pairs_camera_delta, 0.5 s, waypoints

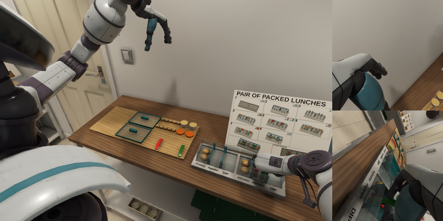R 401 237 759, 30 38 88, -86 -28 42, 3, tips 25 40 133, 27 72 136, 9 55 85. L -37 -314 863, 6 82 57, -66 46 -59, 119, tips 22 14 152, 30 -130 154, 6 -130 154. Base. Camera 716, -6 -82 -57

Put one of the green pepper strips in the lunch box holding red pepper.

R: position x=+0 y=+0 z=+0 grip=+3 thumb thumb_x=+0 thumb_y=-4 thumb_z=+0 index index_x=+0 index_y=+3 index_z=+0 middle middle_x=+0 middle_y=-1 middle_z=+0 | L: position x=+0 y=+0 z=+0 | base forward=+0 left=+0 turn_left=+0.0
